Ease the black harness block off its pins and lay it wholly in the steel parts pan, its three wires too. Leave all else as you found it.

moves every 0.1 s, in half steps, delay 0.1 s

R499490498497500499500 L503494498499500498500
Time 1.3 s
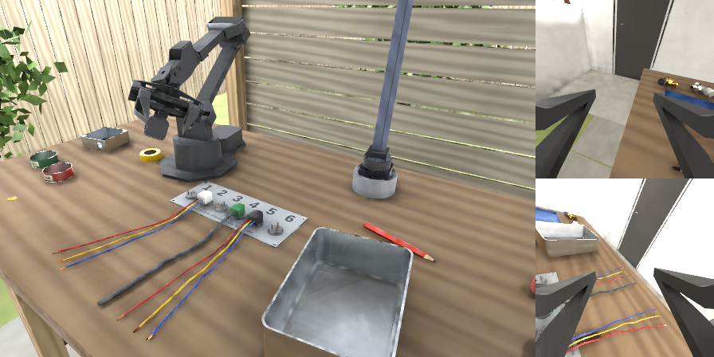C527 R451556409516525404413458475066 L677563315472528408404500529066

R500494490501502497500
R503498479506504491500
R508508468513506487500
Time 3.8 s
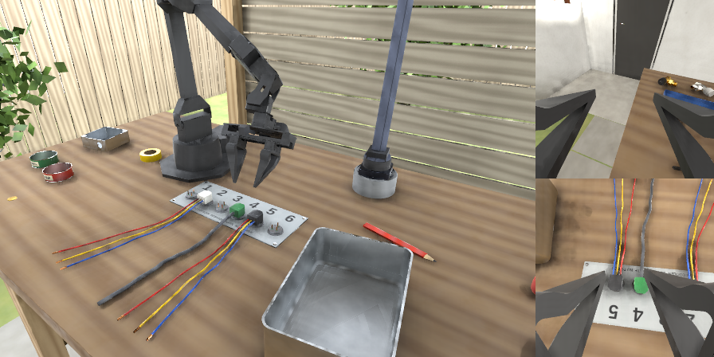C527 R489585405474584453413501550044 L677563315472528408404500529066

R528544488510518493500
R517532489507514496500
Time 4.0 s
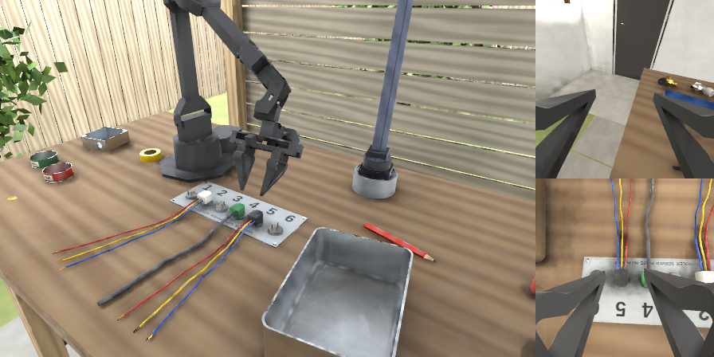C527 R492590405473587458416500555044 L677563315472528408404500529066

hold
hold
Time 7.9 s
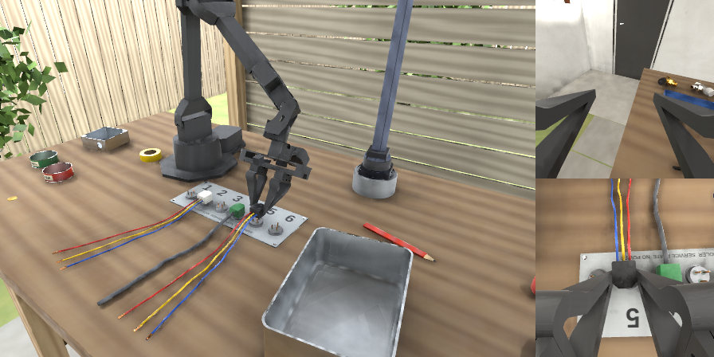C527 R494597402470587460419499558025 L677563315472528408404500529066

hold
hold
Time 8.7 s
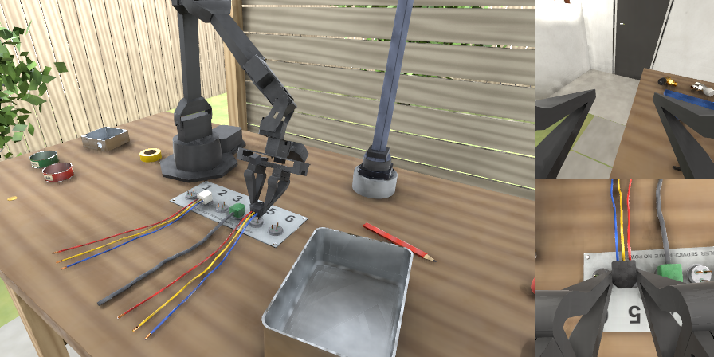C527 R494594402475589461418502558025 L677563315472528408404500529066

R503364479489488495500
R502348474488486496500
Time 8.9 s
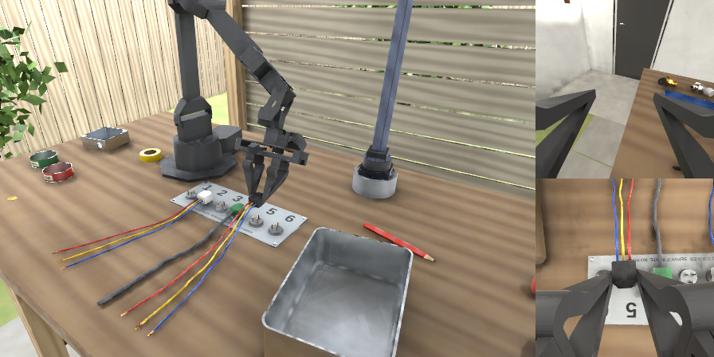C527 R494586401476588459416503555025 L677563315472528408404500529066

R503340472488482496500
R501336473488478496500
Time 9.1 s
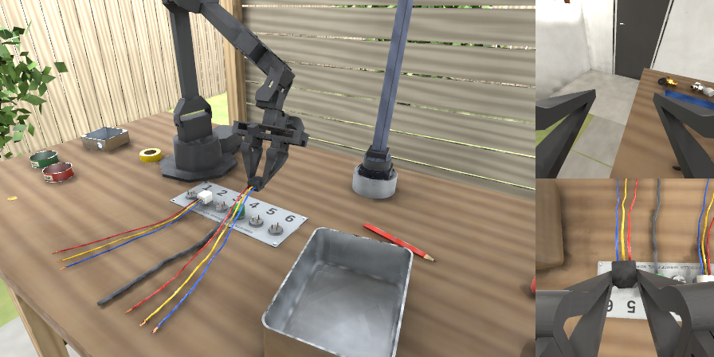C527 R494576400478587457414503550025 L677563315472528408404500529066

R502332474489476495500
R502332477489472495500
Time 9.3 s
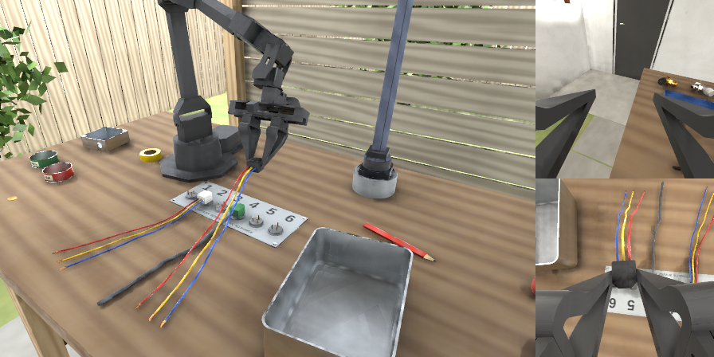C527 R494565398480587454410503544025 L677563315472528408404500529066

R500332478488470496500
R497332481487468495500
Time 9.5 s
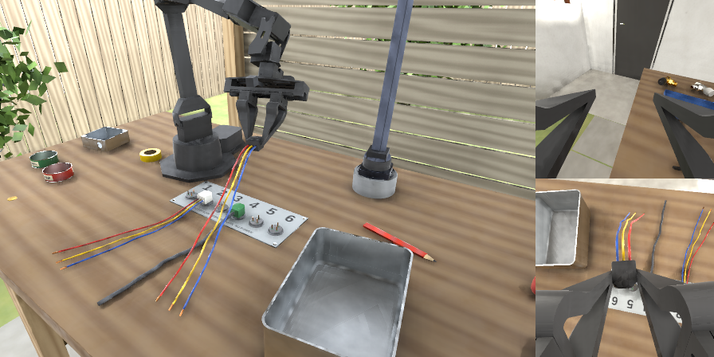C527 R494554397484586452407503535025 L677563315472528408404500529066

R497330478484466494500
R499332474481464493500
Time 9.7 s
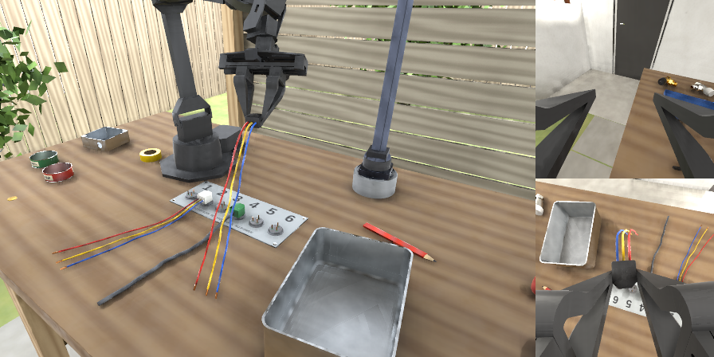C527 R494543395489585449403503526025 L677563315472528408404500529066

R510348464481462493500
R519370456481460496500
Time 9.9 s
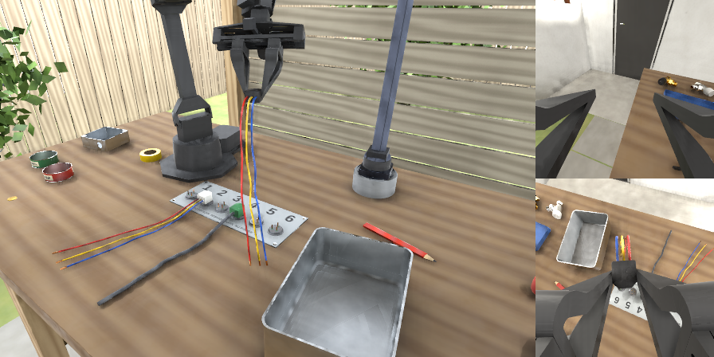C527 R494532393495583445401504515025 L677563315472528408404500529066

R531398445482458498500
R544426437484456501500
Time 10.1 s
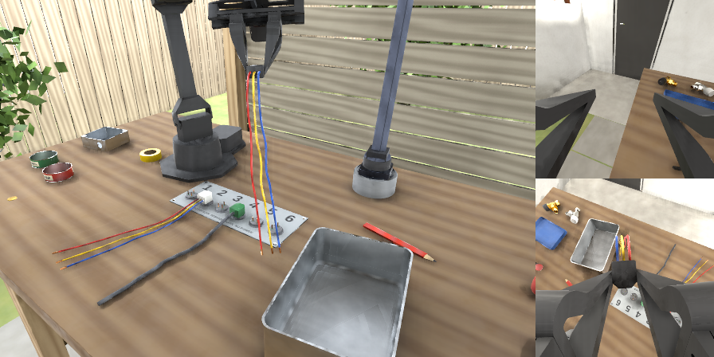C527 R496525389501581442400504503025 L677563315472528408404500529066

R552448431484458501500
R558462432486460500500
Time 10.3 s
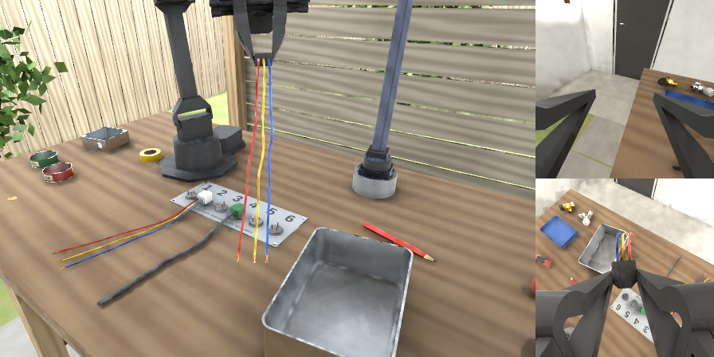C527 R500521384507580440400502491025 L677563315472528408404500529066

R552470438486466500500
R542474448487474499500
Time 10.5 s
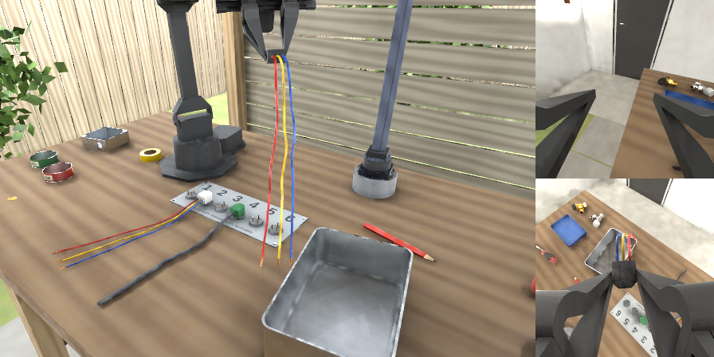C527 R505521380513578439402500480025 L677563315472528408404500529066

R527476465489484498500 L503492498497500499500
hold
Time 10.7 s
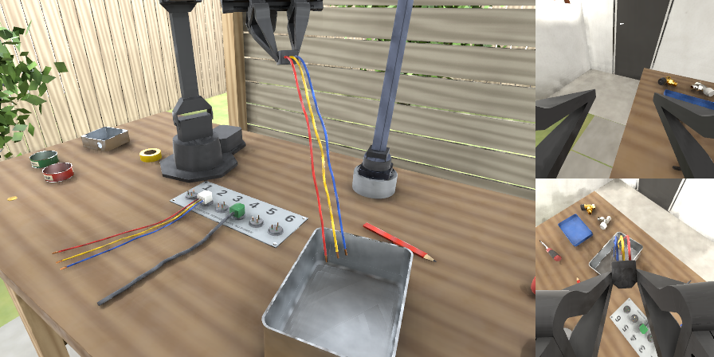C527 R507521376516577439403500474025 L677563315472528408404500529066

hold
R500476493
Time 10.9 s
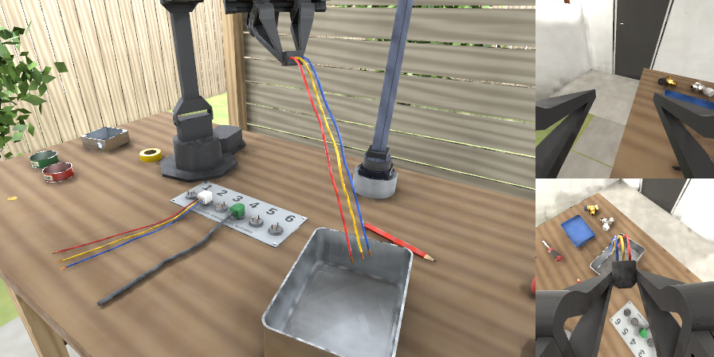C527 R508521376517577438404500473025 L677563315472528408404500530066

hold
hold
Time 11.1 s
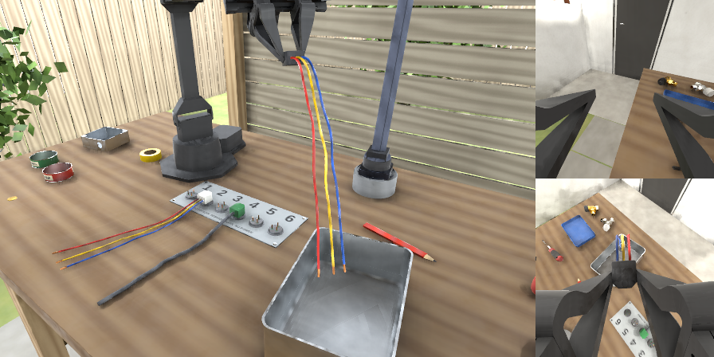C527 R508521376517577438404500473025 L677563315472528408404500530066

hold
hold
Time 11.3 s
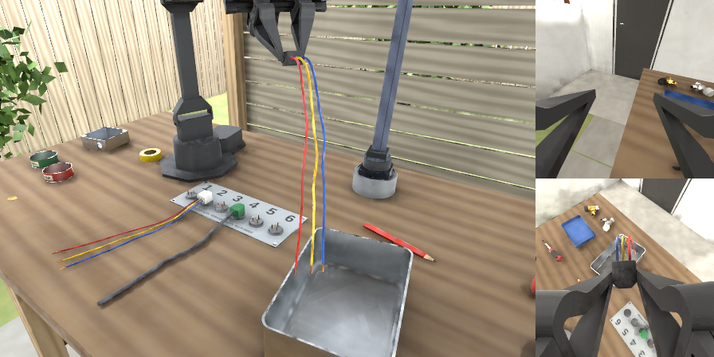C527 R508521376517577438404500473025 L677563315472528408404500530066

hold
hold
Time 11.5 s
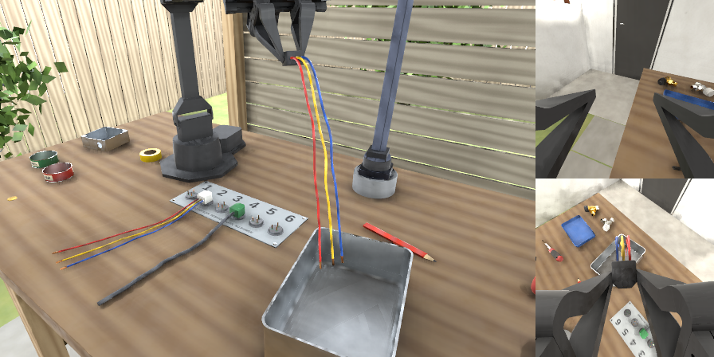C527 R508521376517577438404500473025 L677563315472528408404500530066

hold
hold
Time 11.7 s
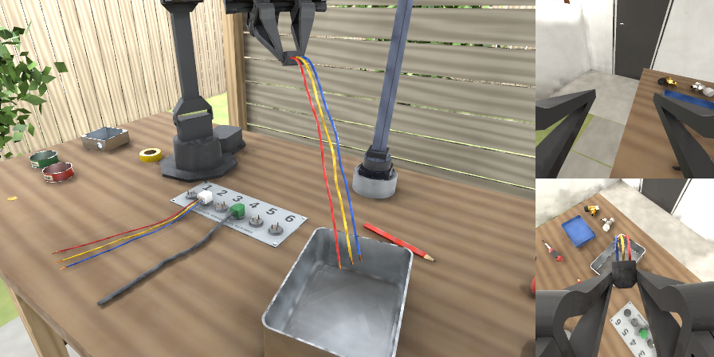C527 R508521376517577438404500473025 L677563315472528408404500530066

hold
hold
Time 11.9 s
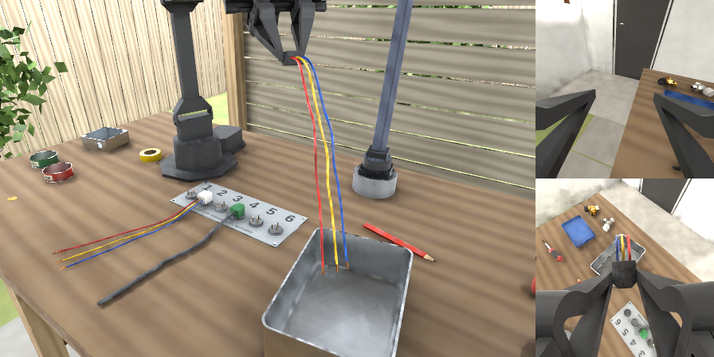C527 R508521376517577438404500473025 L677563315472528408404500530066

hold
hold
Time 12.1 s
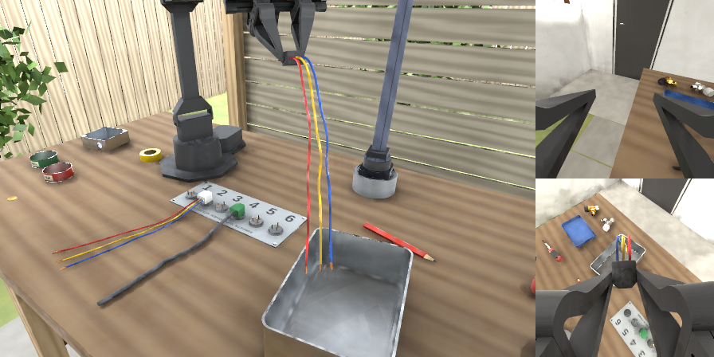C527 R508521376517577438404500473025 L677563315472528408404500530066

hold
hold
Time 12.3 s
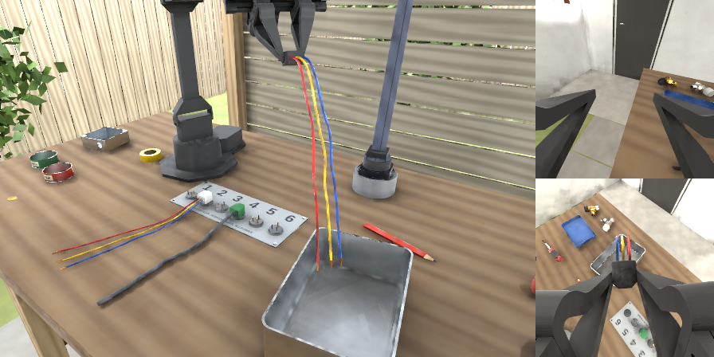C527 R508521375517577438404500473025 L677563315472528408404500530066

hold
hold
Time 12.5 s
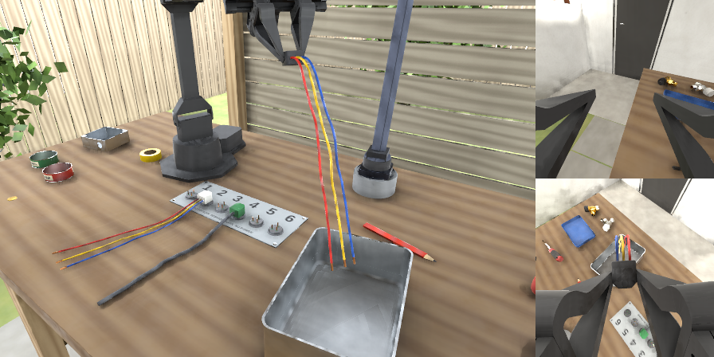C527 R508521375517577438404500473025 L677563315472528408404500530066

hold
hold
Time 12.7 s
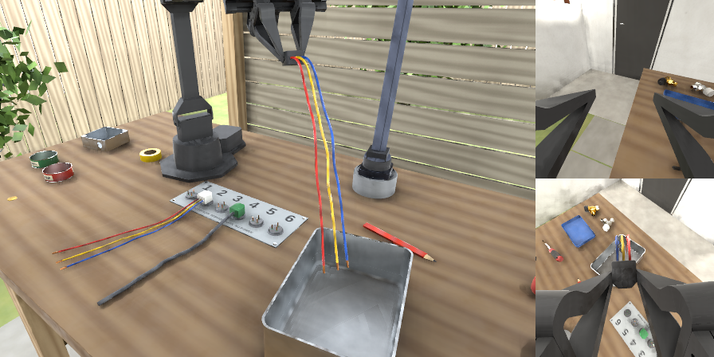C527 R508521375517577438404500473025 L677563315472528408404500530066

hold
hold
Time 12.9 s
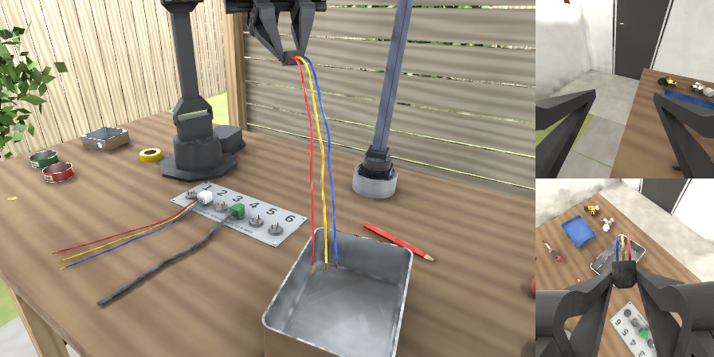C527 R508521375517577438404500473025 L677563315472528408404500530066

hold
hold
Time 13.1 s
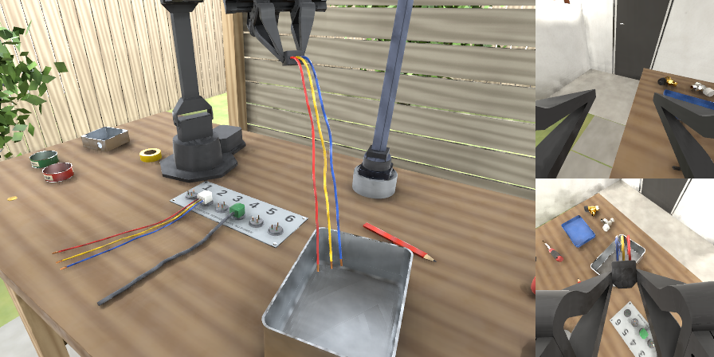C527 R508521375517577438404500473025 L677563315472528408404500530066

hold
hold
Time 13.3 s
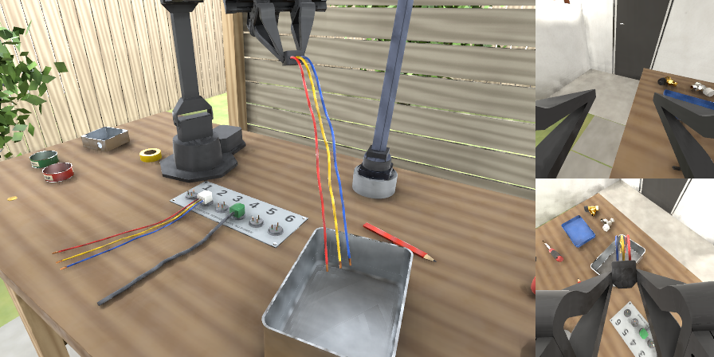C527 R508521375517577438404500473025 L677563315472528408404500530066

hold
hold
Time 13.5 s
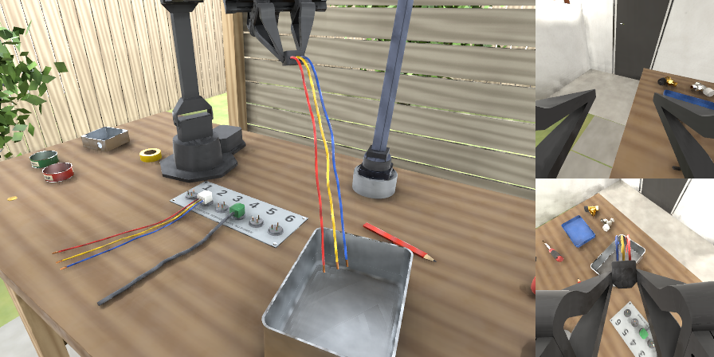C527 R508521375517577438404500473025 L677563315472528408404500530066

hold
hold
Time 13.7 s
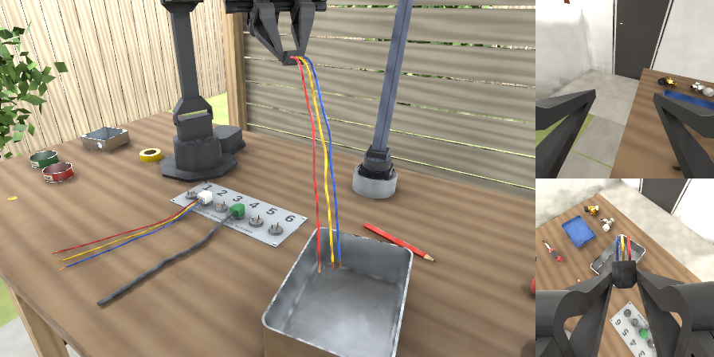C527 R508521375517577438404500473025 L677563315472528408404500530066

hold
hold
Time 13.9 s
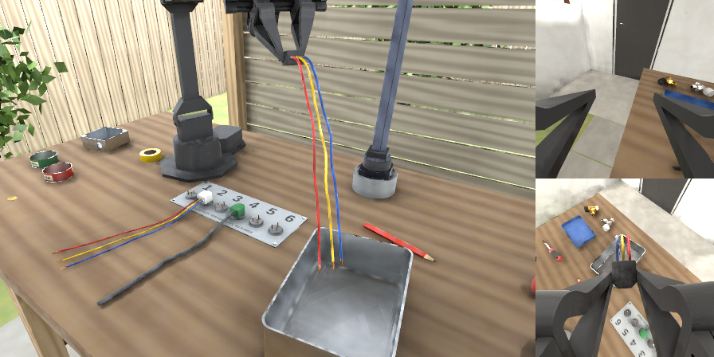C527 R508521375517577438404500473025 L677563315472528408404500530066

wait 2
R490488485
R479502476496500498500
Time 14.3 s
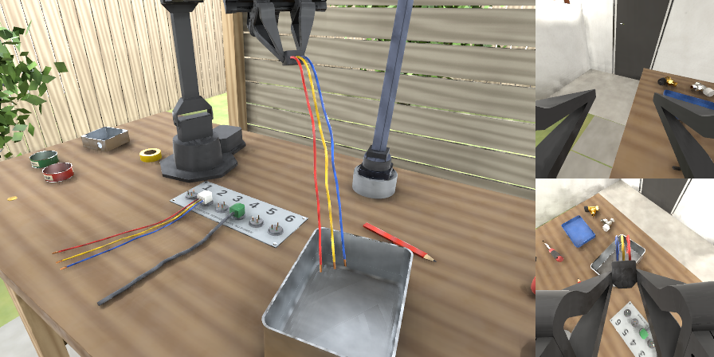C527 R508521375517577438404500473025 L677563315472528408404500530066

R461530464500502500500
R446560459506504506500
